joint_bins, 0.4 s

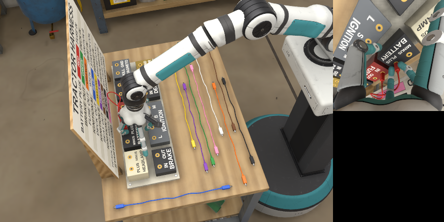R joints -7 58 59 -2 58 18, 776 85 81, 9 -2 -100, 98 -17 9, 59, tips 0 -38 147, 113 -37 129, 15 34 145, -14 34 144, -113 -36 129. Torso joints 745. Base. Camera 732 747 1171, -6 -55 -84, -98 18 -5

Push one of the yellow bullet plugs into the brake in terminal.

128 126 130 128 128 128 96 128 128 128 128 128 128 133 127 129 123 125 130 128 128 128 128 128 128 128
